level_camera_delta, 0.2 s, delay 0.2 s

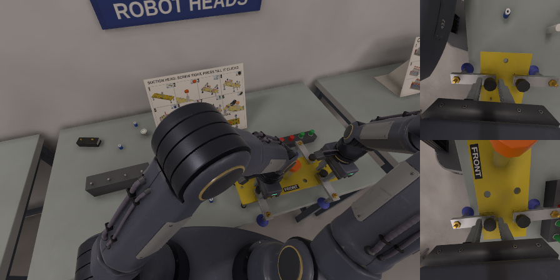R 411 635 314, 0 100 0, -23 0 97, 35. L 169 635 251, 0 100 0, -21 0 98, 35. Base. Head 1 54. Camera 1595, 0 81 59, 100 0 0

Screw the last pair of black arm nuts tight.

R500500500500501499465 L501500500500496500465 B500500500
